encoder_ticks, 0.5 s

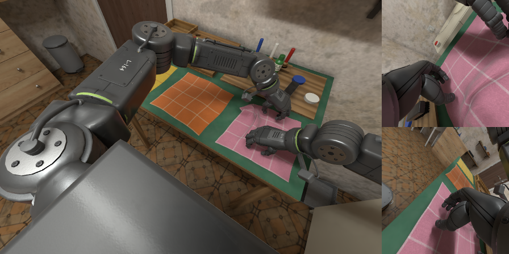R joints 88 43 -102 123 82 -40 -12, 396 -19 828, 10 3 -99, 0 100 4, 33, tips 13 17 105, 18 62 106, 3 63 106, -11 63 102, -23 65 92. L joints 88 27 -101 85 107 -39 -45, 557 -12 830, 21 -5 -98, 0 100 -5, 32, tips 12 -17 104, 18 -62 105, 3 -62 105, -11 -63 102, -23 -65 92. Torso joints 617. Base. Head 34 57. Camera 112 39 1273, 44 31 -84, 57 -82 0
3048,2538,883,3446,2985,1595,1916,33,13,17,105,18,62,106,3,63,106,-11,63,102,-23,65,92,3054,2350,895,3017,3261,1605,1541,32,12,-17,104,18,-62,105,3,-62,105,-11,-63,102,-23,-65,92,617,0,0,2048,2440,2699

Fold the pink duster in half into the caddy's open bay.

3031,2535,875,3440,2965,1605,1917,34,13,16,105,18,63,106,3,63,106,-11,63,102,-23,65,91,3040,2345,893,3007,3256,1611,1534,33,12,-16,104,18,-62,105,3,-62,105,-11,-63,102,-23,-65,92,617,0,0,2048,2439,2699
